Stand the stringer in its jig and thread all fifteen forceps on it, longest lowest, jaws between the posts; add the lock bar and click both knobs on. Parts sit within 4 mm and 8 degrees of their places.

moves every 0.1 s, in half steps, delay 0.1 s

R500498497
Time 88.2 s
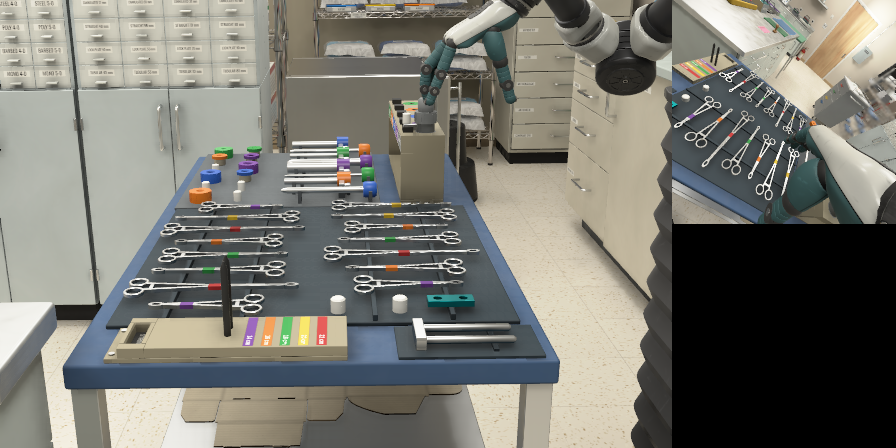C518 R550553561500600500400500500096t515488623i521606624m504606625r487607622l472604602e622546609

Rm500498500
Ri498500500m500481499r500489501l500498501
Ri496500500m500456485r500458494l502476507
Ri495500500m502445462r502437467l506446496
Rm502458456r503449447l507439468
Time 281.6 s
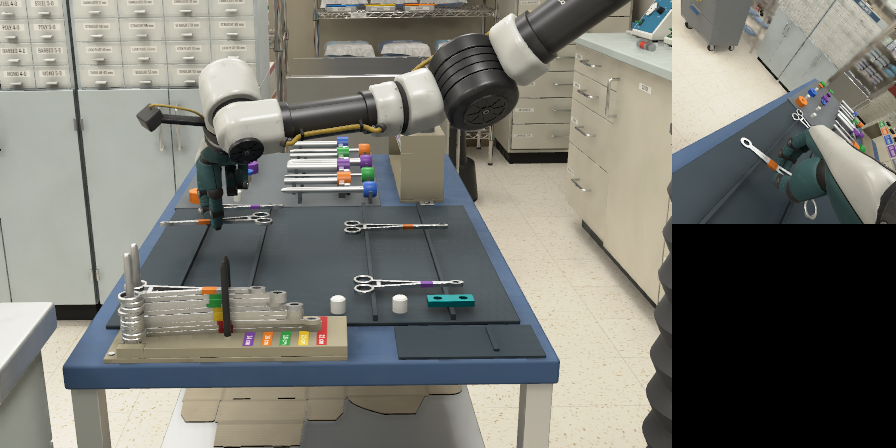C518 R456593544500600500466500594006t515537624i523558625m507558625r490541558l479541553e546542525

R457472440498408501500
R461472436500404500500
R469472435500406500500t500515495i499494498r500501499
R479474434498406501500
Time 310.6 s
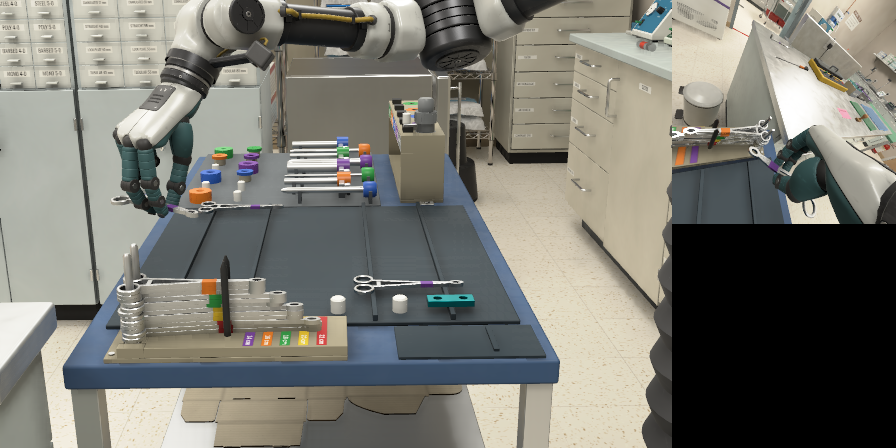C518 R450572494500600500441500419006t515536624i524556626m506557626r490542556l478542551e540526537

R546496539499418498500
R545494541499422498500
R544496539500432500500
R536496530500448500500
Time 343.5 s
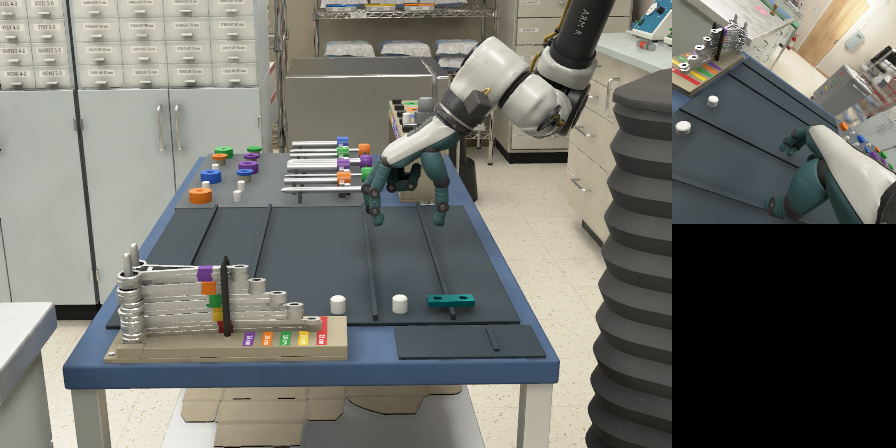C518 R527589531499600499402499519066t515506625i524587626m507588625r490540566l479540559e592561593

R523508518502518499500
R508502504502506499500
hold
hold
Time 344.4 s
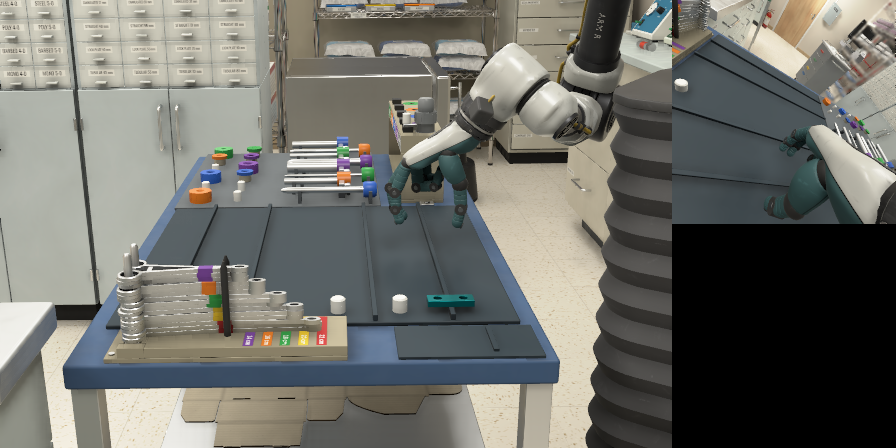C518 R533591536500600500406500535066t515506625i524587626m507588625r490540566l479540559e602563591

hold
hold
hold
B501500503
B503501513
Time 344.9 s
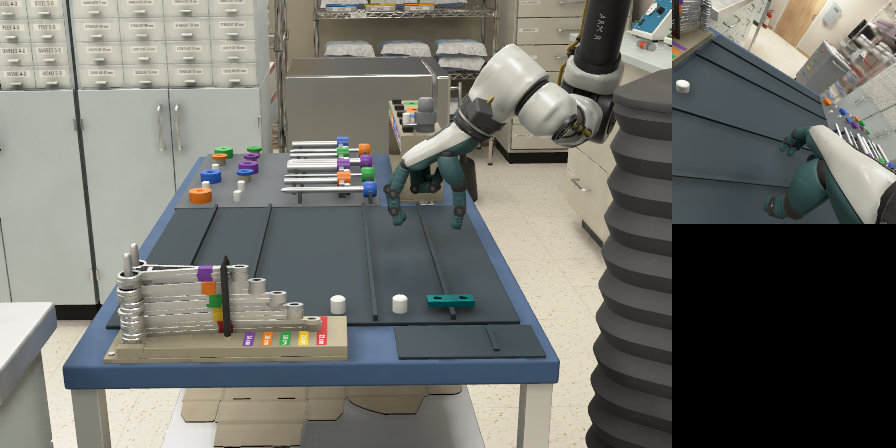C518 R533591536500600500406500535066t515506625i524587626m507588625r490540566l479540559e602564590

R500498497 B506503530
B509504547
B511505560
B513506568
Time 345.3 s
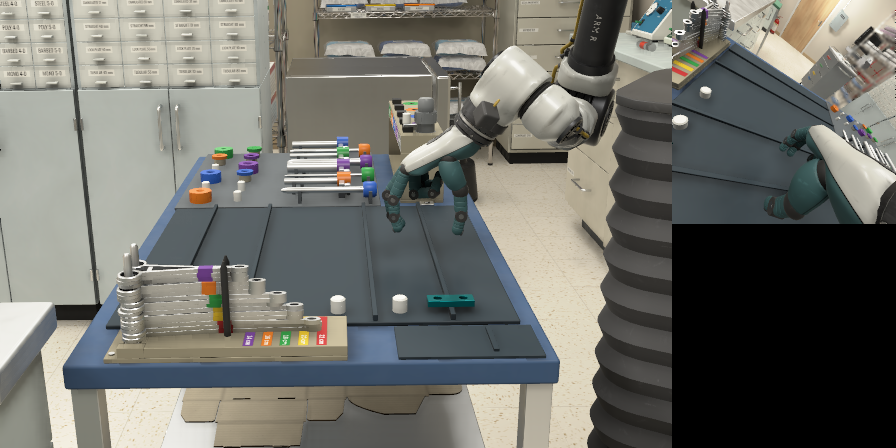C518 R532591526500600500404500528066t515506625i524587626m507588625r490540566l479540559e596564585

B513507570
B512506566
B511505558
B508503544
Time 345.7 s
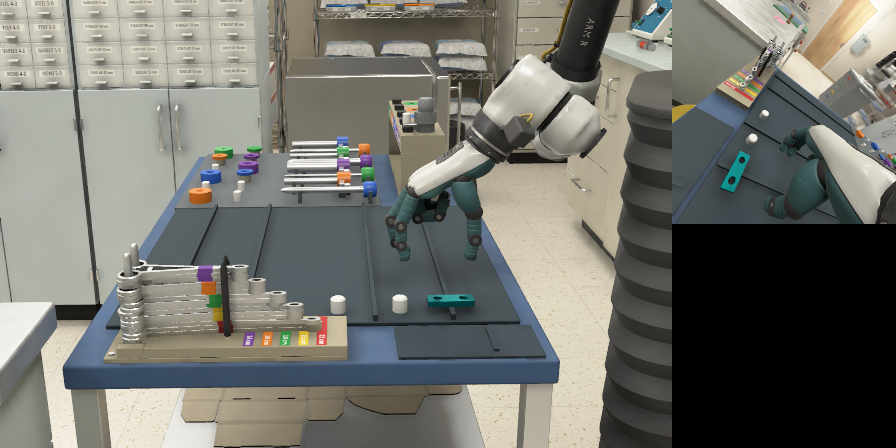C518 R532592503500600500401500512066t515506625i524587626m507588625r490540566l479540559e585564570

B505502526
hold
hold
hold
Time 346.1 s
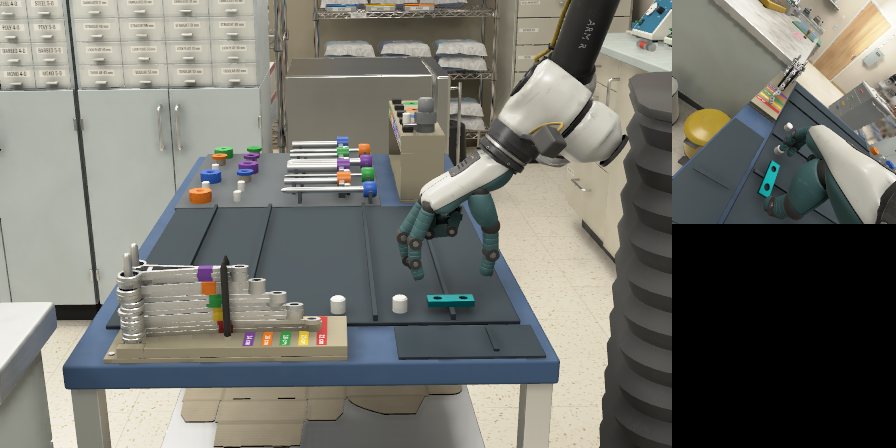C518 R535592488500600500400500501066t515506625i524587626m507588625r490540566l479540559e581564563

hold
hold
hold
hold
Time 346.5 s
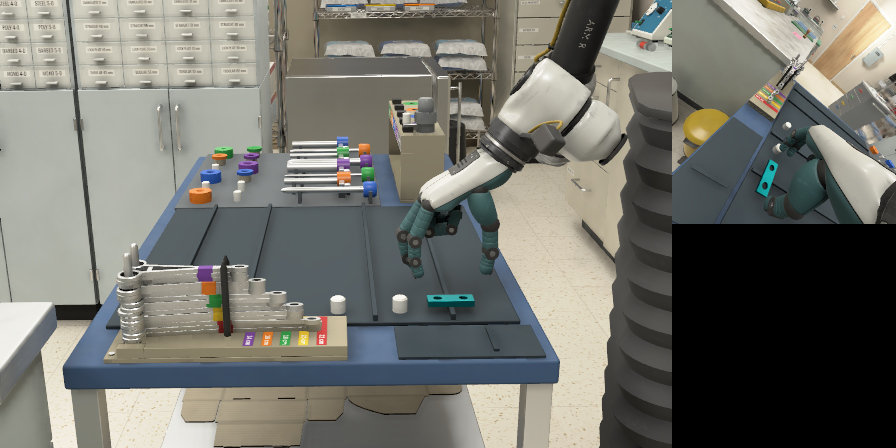C518 R535591489500600500400500501066t515506625i524587626m507588625r490540566l479540559e581563563

hold
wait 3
R503502497
R503508497
R502524499
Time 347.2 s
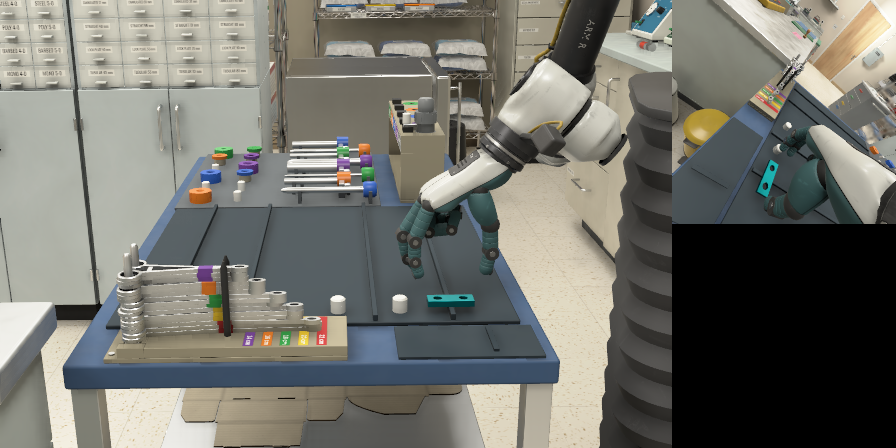C518 R535592488500600500400500501066t515506625i524587626m507588625r490540566l479540559e581564563

R502538499
R503542500
R503538500
R502524499
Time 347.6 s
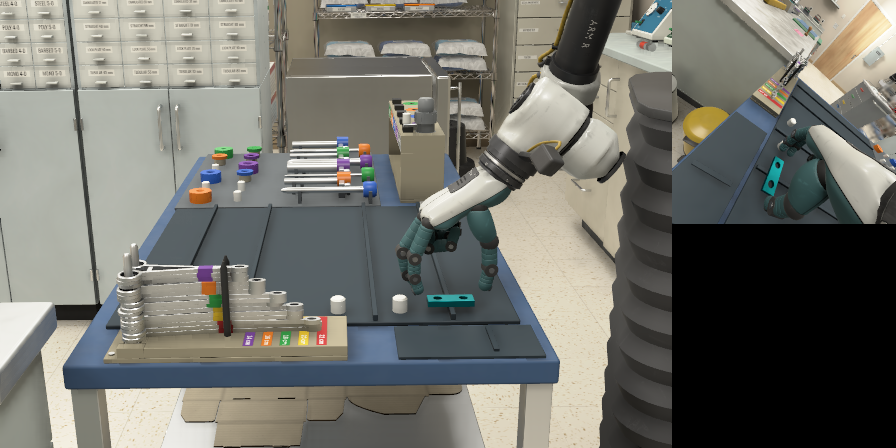C518 R535598489500600500400500501066t515506625i524587626m507588625r490540566l479540559e583563564

R500514497
hold
hold
hold
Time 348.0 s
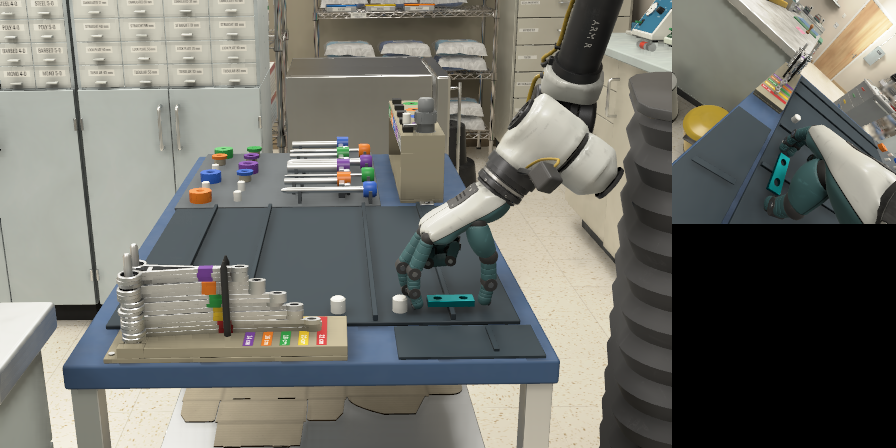C518 R535601489500600500400500501066t515506625i524587626m507588625r490540566l479540559e584563565

hold
hold
R502496499
hold
hold
R502498499
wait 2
Rt500505500i499496500m500495500
hold
Ri500496500m500495500
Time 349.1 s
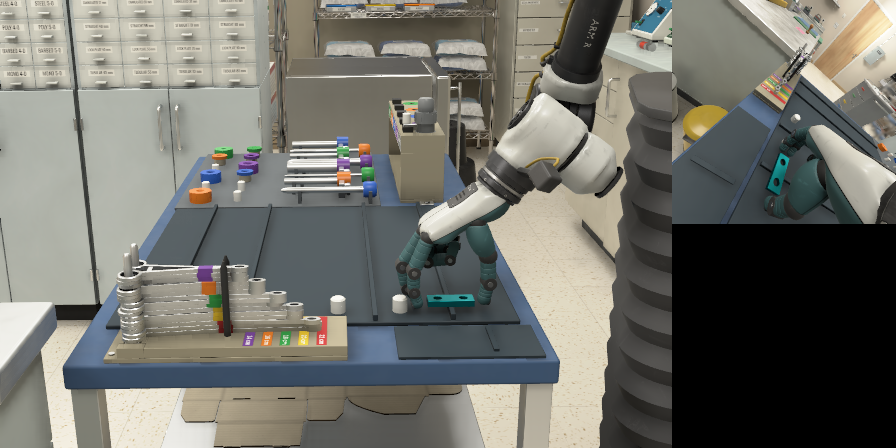C518 R535601489500600500400500501065t515507625i524586626m507587625r490540566l479540559e584563565

Rt500504500i500496500m500495500
Rt500504500i500495500m500495500
Rt500504500i500495500m500495500
Rt500499500i500495500m499500500
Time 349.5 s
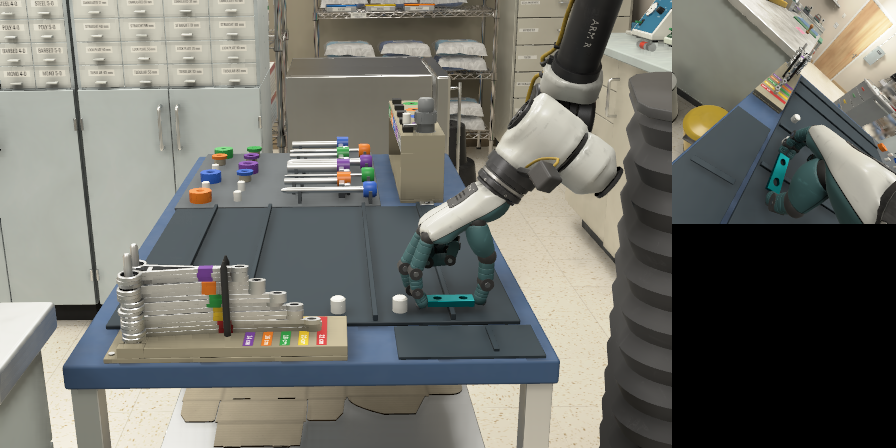C518 R535601489500600500400500501054t515512625i524581626m507581626r490540566l479540559e584563565

Rt501508499i500497499m500496499r500500499
Rt501518498i499494499m500492498r500500497l500500498
Rt502526496i499491499m500489497
Rt501523496i499490499r500500497l501500497
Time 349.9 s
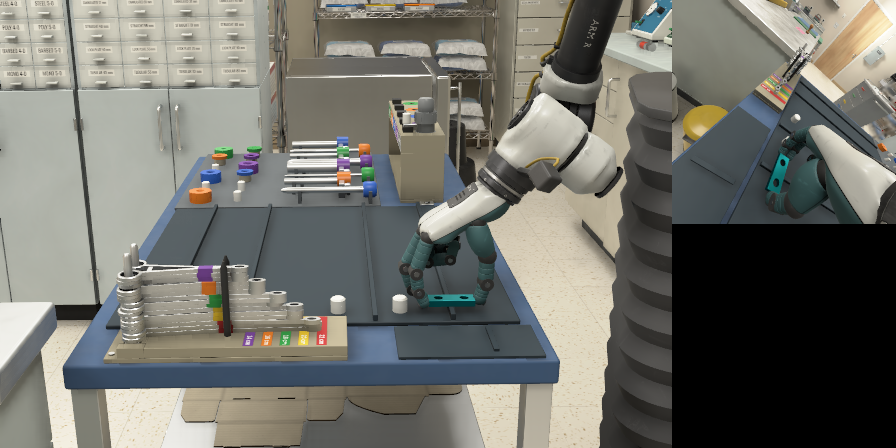C518 R535601489500600500400500501052t515512624i524579625m507579625r490540565l479540559e584563565

R502494499t501524496i499487499m499487497r500500497
R502486499i499487498r500500497l501500498
R500472494503496500500r500500497l500500498
R498460488506490498500
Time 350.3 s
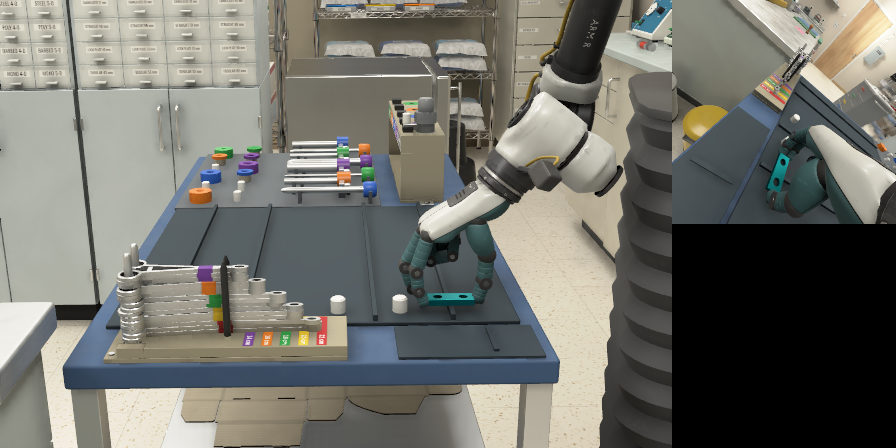C518 R535601489500600500400500501051t515513624i524579626m506579625r490540561l479540556e584563565

R489452475514476491500r500501497l500500498
R481452461522462486500
R463456447533444480500l500501498
R452464441537434476500
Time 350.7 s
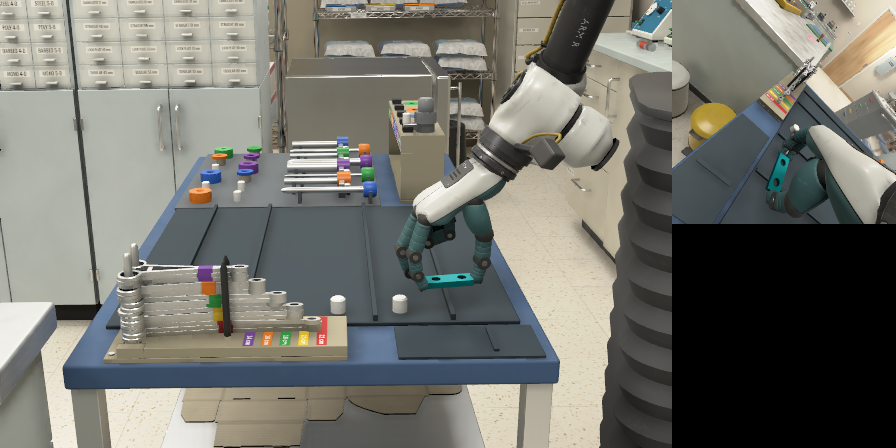C518 R533593486504600508401505488050t515513624i523579625m506579625r491540558l479540553e573563562

R439470444536434475500r499501499l500501498
R439474452532440476500
R438476461525446477500
R435476463520448478500r500501499l500501499
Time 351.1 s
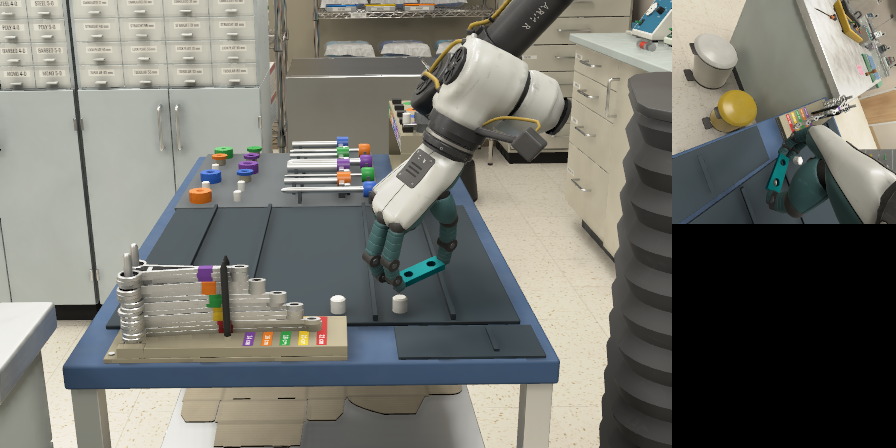C518 R522588477510594533416526453050t515513624i524579625m506579625r490541557l478541551e540549553

R426474465518450477500
R416474466515450474500
R401470466508450472500
R388468466501448470500
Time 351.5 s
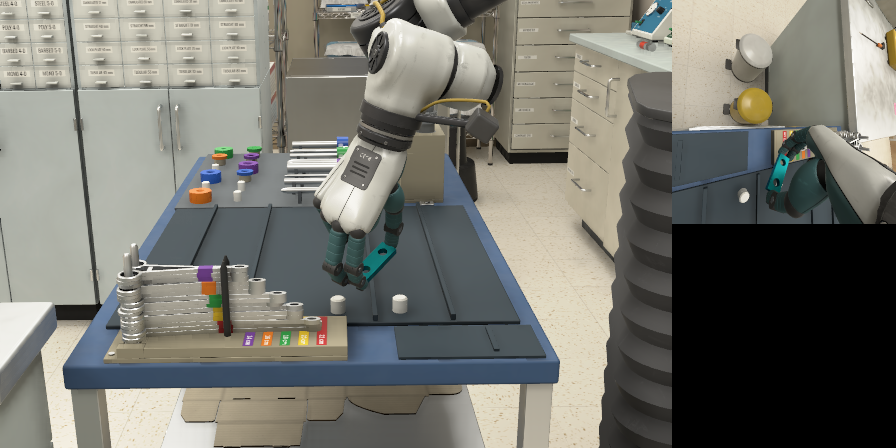C518 R509583472510587549440544433050t515513624i524579625m506579625r490542556l478542551e521528546

R375464470491446474500
R373464474482448476500
R371462481470452480500
R374462484461458485500
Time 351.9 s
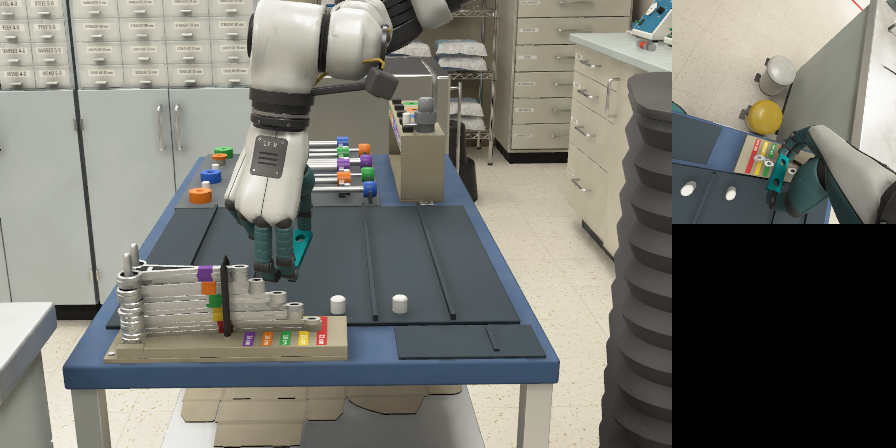C518 R486577467508587549474549417050t515513624i524579625m506579625r490542556l478542550e517522538

R376462490452462493500
R384464493448468500500
R398468500449474504500
R412472504451480507500
